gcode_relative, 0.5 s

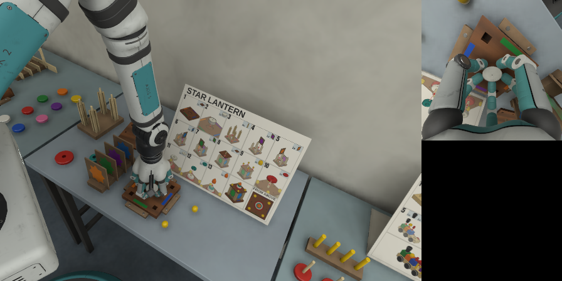R 436 103 33, 0 0 -100, -12 99 0, 37, tips 0 -26 146, 26 -8 146, 16 22 146, -15 22 146, -24 -8 146. Base. Camera 214 -346 755, 50 51 -70, 79 -59 13

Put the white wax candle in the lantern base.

G91 G1 X-0.5 Y0.4 Z0.1 A0.0 B0.0 C0.0 S46.9
M100 (thumb) 0.0 -4.9 1.3
M100 (index) 3.3 -1.6 0.2
M100 (middle) 1.3 2.6 0.2
M100 (ring) -3.6 3.3 0.4
M100 (little) -4.7 -1.9 0.4
